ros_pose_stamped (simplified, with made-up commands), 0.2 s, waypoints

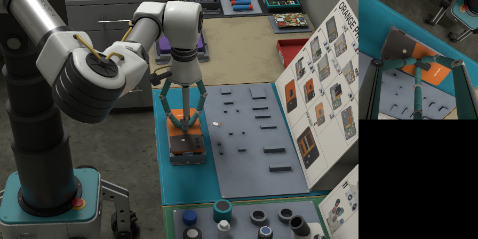R 405 -192 39, 0 1 -100, -4 100 1, 15, tips 0 -12 198, 12 7 198, -13 7 199. Base. Camera 343 -1325 958, 3 78 -62, 100 -5 0
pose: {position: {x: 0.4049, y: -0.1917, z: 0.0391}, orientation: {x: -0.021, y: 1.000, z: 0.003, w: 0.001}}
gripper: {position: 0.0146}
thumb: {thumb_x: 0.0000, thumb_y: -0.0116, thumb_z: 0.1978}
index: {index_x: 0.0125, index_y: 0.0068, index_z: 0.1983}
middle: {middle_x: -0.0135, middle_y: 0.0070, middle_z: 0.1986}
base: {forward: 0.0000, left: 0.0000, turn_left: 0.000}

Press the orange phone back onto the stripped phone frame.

pose: {position: {x: 0.4060, y: -0.1911, z: 0.0384}, orientation: {x: -0.017, y: 1.000, z: 0.003, w: 0.001}}
gripper: {position: 0.0000}
thumb: {thumb_x: 0.0000, thumb_y: -0.0097, thumb_z: 0.1969}
index: {index_x: -0.0007, index_y: 0.0037, index_z: 0.1941}
middle: {middle_x: 0.0003, middle_y: 0.0042, middle_z: 0.1946}
base: {forward: 0.0000, left: 0.0001, turn_left: 0.000}
